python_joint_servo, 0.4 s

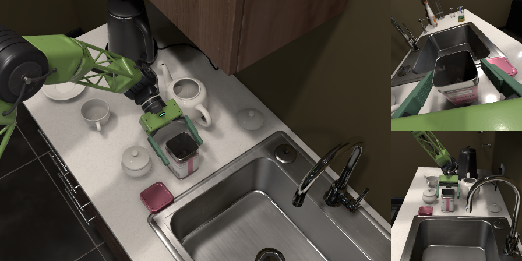R joints -11 41 100 -66 81 -39, 848 -63 89, -2 -93 -37, -100 2 0, 104. Torso joints 546. Camera 421 -655 1225, 36 45 -82, 79 -61 1
arm.servo_j([-0.200, 0.711, 1.753, -1.157, 1.409, -0.672])
arm.gripper.move(0.104)
torso.move(0.546)

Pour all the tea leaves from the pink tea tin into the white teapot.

arm.servo_j([-0.175, 0.734, 1.775, -1.183, 1.378, -0.632])
